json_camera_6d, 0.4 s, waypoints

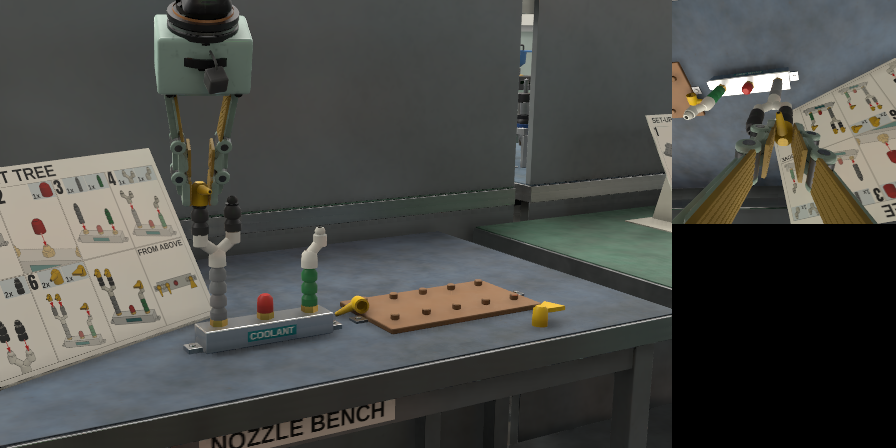R -192 -54 1308, -10 82 57, -97 4 -23, 23. Base. Camera 1263, 1 -98 -21
{"arm": {"position": [-0.192, -0.054, 1.308], "rotation": [0.208, 0.577, -0.790, -0.973, 0.038, -0.228], "gripper": 0.023}, "base": [0.000, 0.000, 0.000]}

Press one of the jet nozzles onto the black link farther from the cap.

{"arm": {"position": [-0.192, -0.044, 1.311], "rotation": [0.211, 0.562, -0.800, -0.973, 0.043, -0.227], "gripper": 0.000}, "base": [0.000, 0.000, 0.000]}
